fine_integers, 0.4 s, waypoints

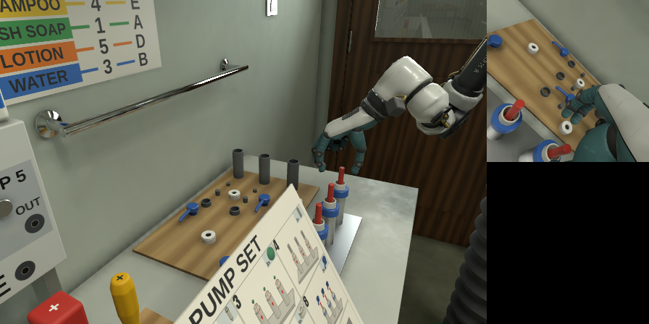R 320 -374 171, 1 0 -100, 59 -81 1, 55, tips 15 12 125, 24 82 125, 6 81 125, -10 40 66, -22 39 58. Base. Camera 891 59 515, -53 -73 -43, -81 59 -3
31989,-37435,17095,29809,9707,68,5455,1453,1203,12458,2374,8170,12545,626,8147,12538,-970,4016,6596,-2167,3949,5835,0,0,0

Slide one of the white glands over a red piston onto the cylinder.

37042,-42381,18095,28698,12700,-8,5486,1456,1214,12460,2373,8198,12549,622,8153,12535,-960,4032,6533,-2152,3956,5885,-27,-4,2
